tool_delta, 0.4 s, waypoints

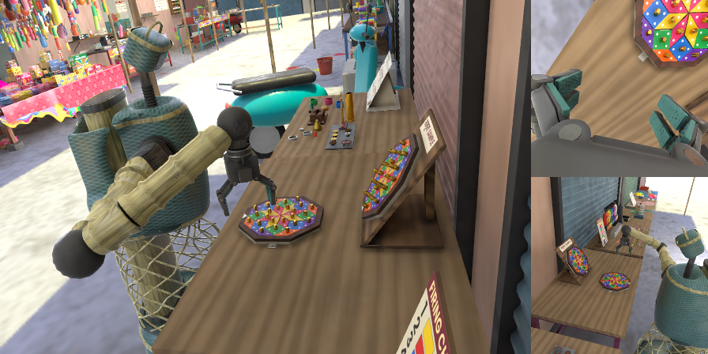R -124 517 970, -2 100 1, 97 2 24, 112. Base. Camera 707, -6 41 91, 99 15 0

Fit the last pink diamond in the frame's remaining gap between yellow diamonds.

R481485493500499501500 B500500500
